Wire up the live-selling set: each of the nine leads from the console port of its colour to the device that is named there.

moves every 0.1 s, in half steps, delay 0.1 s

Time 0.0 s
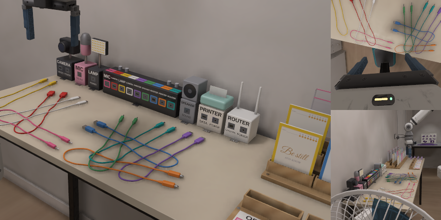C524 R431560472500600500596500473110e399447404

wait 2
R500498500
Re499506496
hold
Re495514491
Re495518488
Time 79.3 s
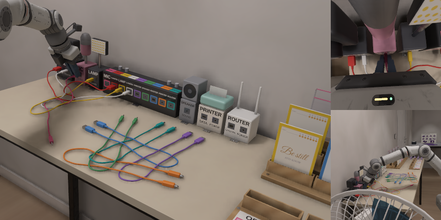C524 R422617572526589538583500444009e399545460

R510502515
R508502512
R507502507
R503502503
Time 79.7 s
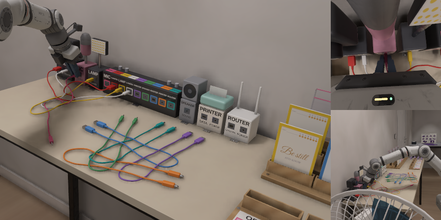C524 R422617572526589538583500444009e399545459

R500502500
R497502497
hold
hold
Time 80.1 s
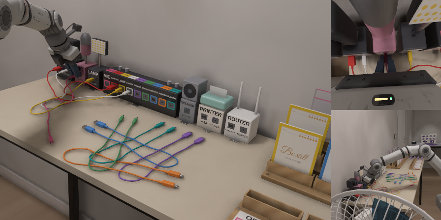C524 R422617572527588540583500444009e398543458

hold
R500500500500500500500
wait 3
R500500500500500500510
R500500500500500500508
hold
hold
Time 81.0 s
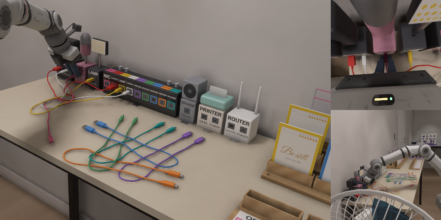C524 R422617572527588540583500444017e398544458

R499492496
R491470481
R487450461499502501507
R488442433499508501500
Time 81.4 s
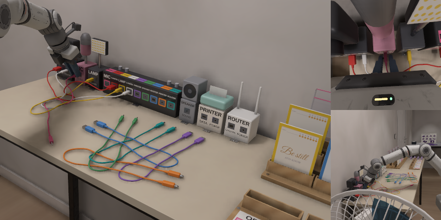C524 R421613569527588540583500444017e398540454

R494454409500518500500
R501474390500536500500
R507494384500552500500
R511504392499562501500
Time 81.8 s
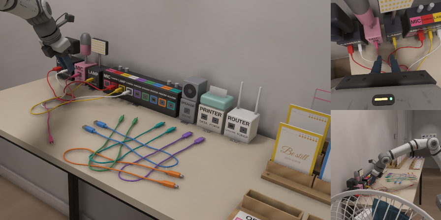C524 R421606549533588534571500429024e395528438

R510504400499564501500
R510504408500564500500
R508506413499564499500
R508506415499564501500
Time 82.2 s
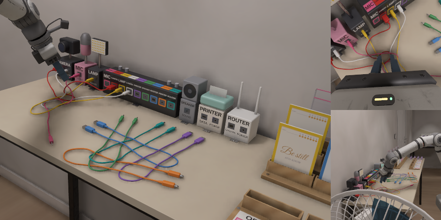C524 R423606531543588519538501407024e393525432

R509504417499564501500
R509504417500564500500
R508504418500564500500
R508504418499564501500
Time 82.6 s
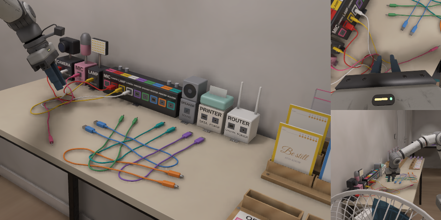C524 R424608511547588494487501401024e393523427

R506504417499562501500
R506504414499562501500
R508504410500562500500
R510506406500562500500
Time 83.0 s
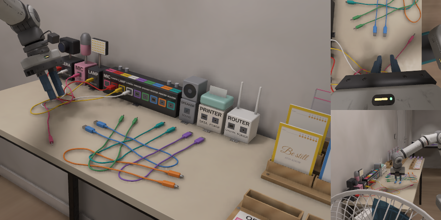C524 R426608492539588474444500417024e395521421

R510508403500560500500
R510516406499552501500
R508526418499542501500
R505534437500528500500
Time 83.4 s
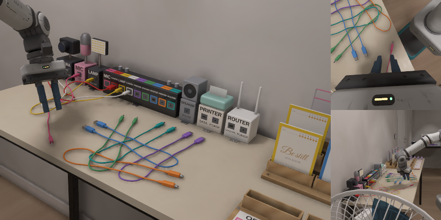C524 R428611472525589461415500447024e397518413

R504536456499516499500
R501522477
hold
hold
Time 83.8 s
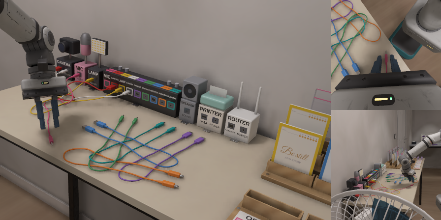C524 R429617465521588458410500456024e397518412

hold
R501522501501506501497
R501542501501510501500
R500544503501508501500
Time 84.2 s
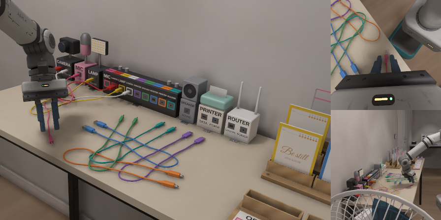C524 R429621465519588457409500459021e398519414

R499532501
R500518500
hold
R500500500500500500479
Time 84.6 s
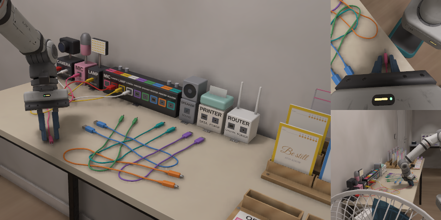C524 R429625465518589457408500461021e399519417

hold
hold
hold
hold
R501490499
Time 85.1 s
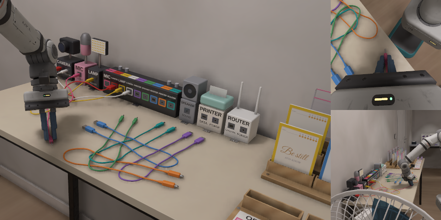C524 R429625465518589457408500461009e399519417

R501476499
R500454500
R500444500
R500462500
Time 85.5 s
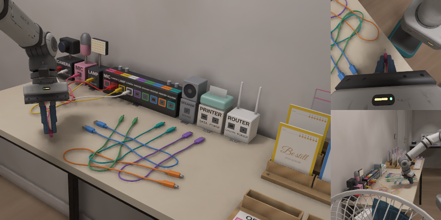C524 R429617465518589458408500461009e398518412

R500486500
R500498500
hold
R500494503500498500500
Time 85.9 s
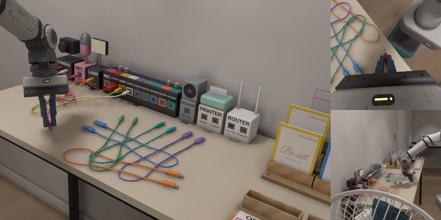C524 R429616465518589457408500461009e398518412

R503466521500482500500
R507434542500462500500
R508420554500448500500
R508424560500440500500
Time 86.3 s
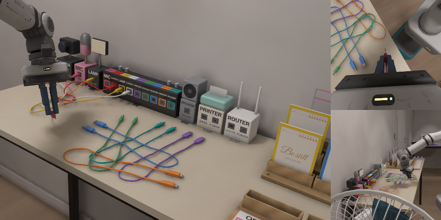C524 R430604472527589463420500440009e396518410

R509438564500436497500
R512454567500434497500
R513468572500434500500
R511478573500436500500
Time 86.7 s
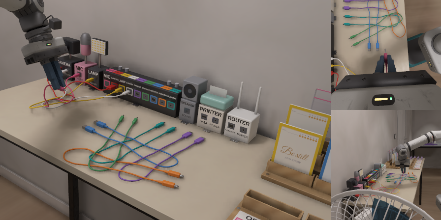C524 R432594487542589480457500410009e395518410

R511488573500436500500
R511496573501434499500
R514498573501434499500
R514498573501434499500
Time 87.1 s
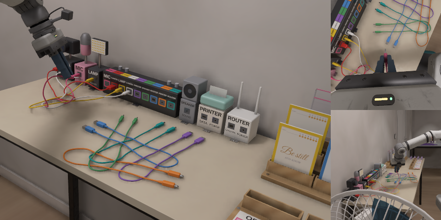C524 R435592502547588502503500400009e395518412

R514500576500436500500
R512500577500436500500
R514502582500434500500
R515506586501434499500
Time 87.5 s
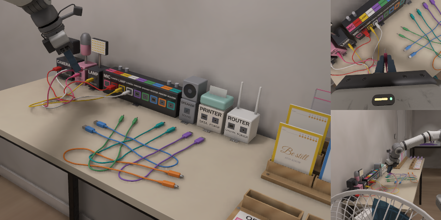C524 R437592517542588520543500410009e396519415

R517522592501434499500
R520542592501438499500
R522570576500456500500
R521586554500474500500
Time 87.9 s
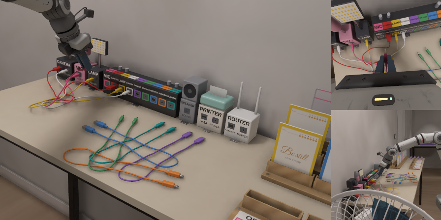C524 R441601537528588538580500440009e402524429

R520584538
R519572531
R518548529
R517526525
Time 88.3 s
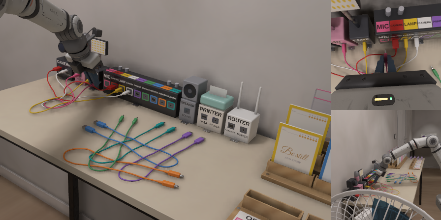C524 R446616545527588539583500444009e406530439

R512508516
hold
hold
hold
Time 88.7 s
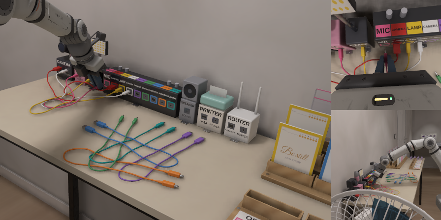C524 R447617547527588539583500444009e407531441

R500500500
R503500503
R505500506
R508500509
R508500509
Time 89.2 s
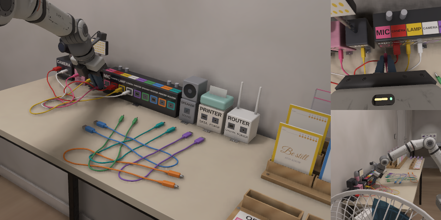C524 R448617548527588539583500444009e407532442

R506500510
R505500509
R505500509
R508500509
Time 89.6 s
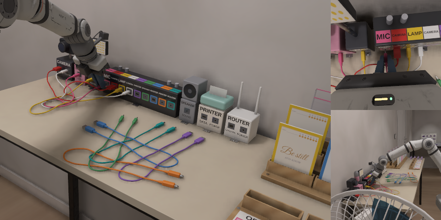C524 R449617550527588539583500444009e408533444

R509500510
R509500513
R508500512
R510500515
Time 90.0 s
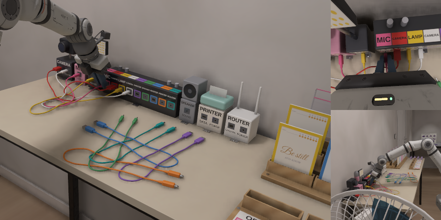C524 R450617551526589538583500444009e409535445

R513500518
R514500519
R513500518
hold
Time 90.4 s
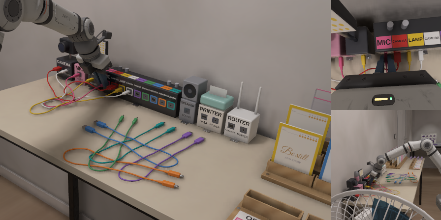C524 R451617552526589537583500444009e410536447

R510500515
R508500512
R507500507
R503500503
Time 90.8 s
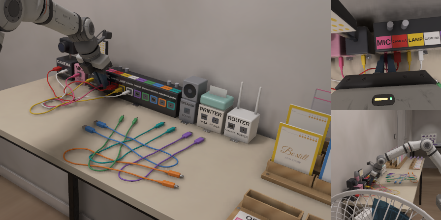C524 R451617552526589538583500444009e410535446

R500500500
R499500496
hold
hold
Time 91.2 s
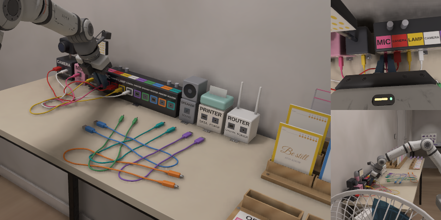C524 R451617552527588539583500444009e409535445

R499500496500500500500
hold
hold
R504500504
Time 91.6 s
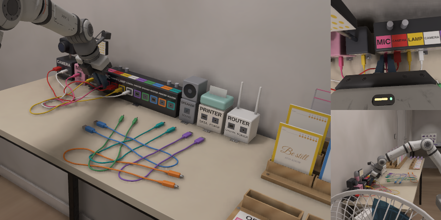C524 R451617552527588540583500444009e409534445

R508500512
R509500513
R508500512
R505500506
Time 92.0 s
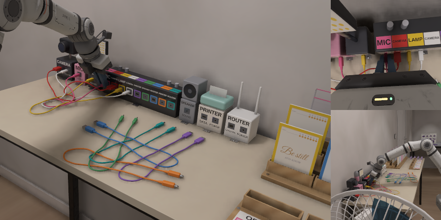C524 R451617552526589538583500444009e410535446

R500500500503500497510
R500500500503500497508
hold
hold
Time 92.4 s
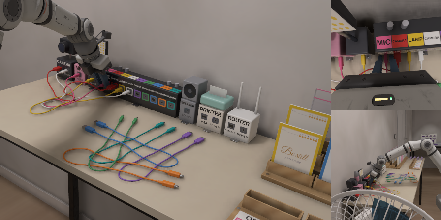C524 R451617553527588539583500444017e409535446

R499494496
R495470483
R498444464500500500508
R525442438
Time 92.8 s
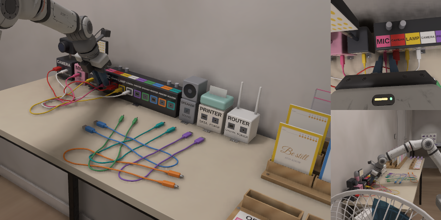C524 R450611549527588539583500444018e408532441

R556458418500502500500
R583482410500506500500
R595498411500508500500
R600510411499510501500
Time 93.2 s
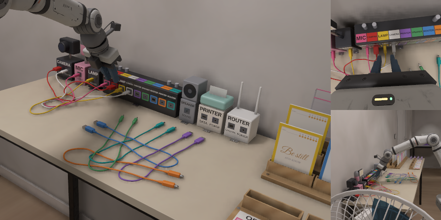C524 R466606531528588539581500441025e411526429

R600510411499512501500
R599510409500512500500
R596510412500510500500
R587512420499508499500
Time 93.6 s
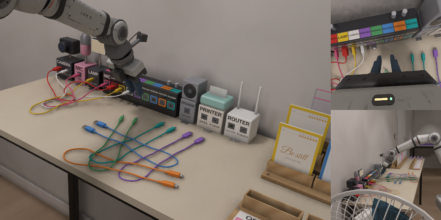C524 R487608512530588537576501435025e416524421

R578514431497508500500
R563518444
R548520457500504500500
R527514476
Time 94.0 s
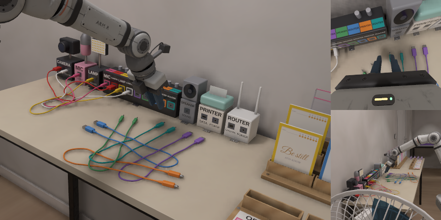C524 R501612500531588535573501432025e422525419

R509504492
hold
hold
hold
R500520503500496500497
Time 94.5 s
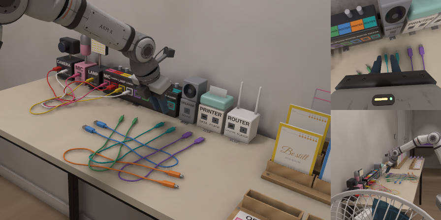C524 R502613499532588535573500432025e422525419

R500542503500492500500
R501552504500492500500
R500548503500494500500
R501536501500496500500
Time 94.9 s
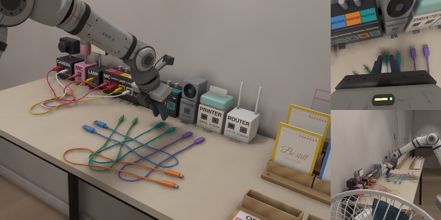C524 R502621500530588536576500435022e425527421

R500526500
R499514499
hold
hold
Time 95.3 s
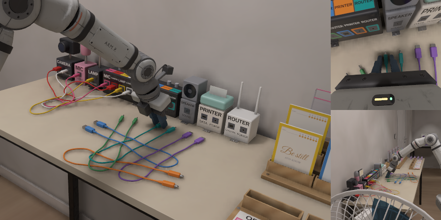C524 R502626499530588536577500436022e426528422

R500500500500500500478
hold
hold
hold
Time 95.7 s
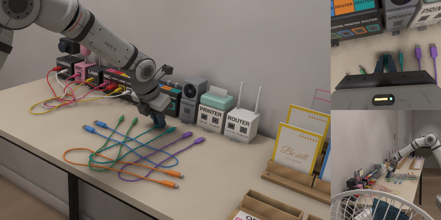C524 R502626500530588536577500436010e426528422

hold
R500490500
R500474500
R500454500
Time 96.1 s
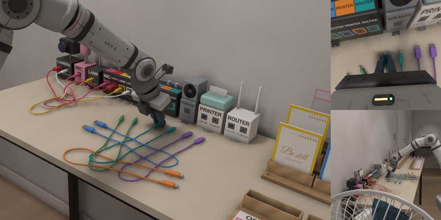C524 R502623500530588536577500436010e426527421

R500446500
R500462500
R500484500
hold
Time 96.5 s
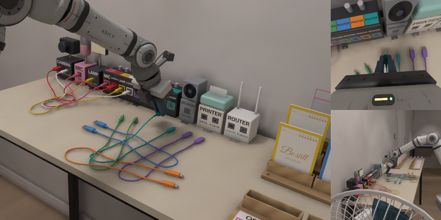C524 R502616500530588536577500436010e423525419

hold
R494466500500488500500
R489440502499480501500
R488462511500484500500
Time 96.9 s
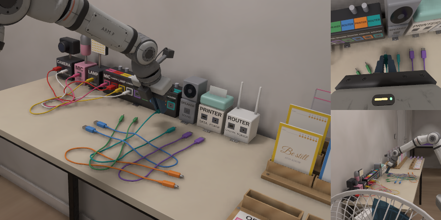C524 R501609500527588538582500442010e422524418

R493512525
R505540536
R518540538
R524530533
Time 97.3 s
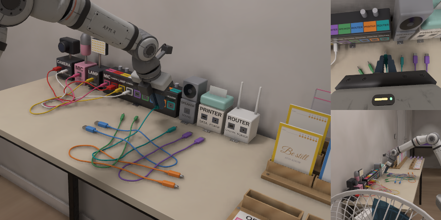C524 R501614506526588539583500444010e425527422

R521516530
R510502518
hold
R500498500
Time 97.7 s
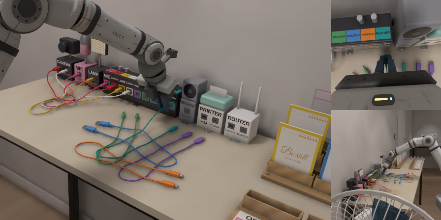C524 R504616510526588539583500444010e428530426

hold
hold
R503500503
R504500507
R506502510
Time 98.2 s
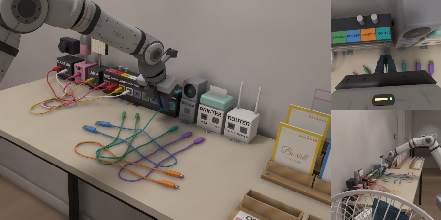C524 R505616511526588539583500444010e429530426

R506502510
R506500510
R505498509
R507498507
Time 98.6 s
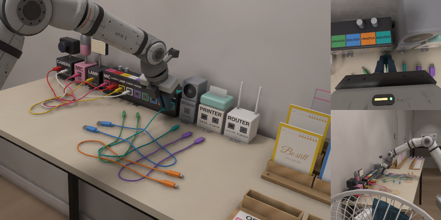C524 R506617513526588539583500444010e430532428

R508500509
R506500510
R508498512
R510498515
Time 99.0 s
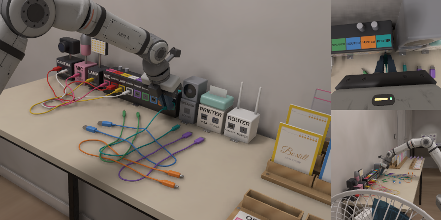C524 R507617514525589538583500444010e431533429

R512498516
R514498519
R514498519
hold
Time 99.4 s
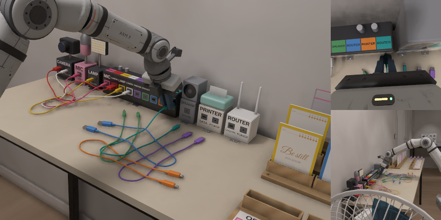C524 R508617515524590537583500445010e432534431

R509498510
R505498506
R503498503
R499498499
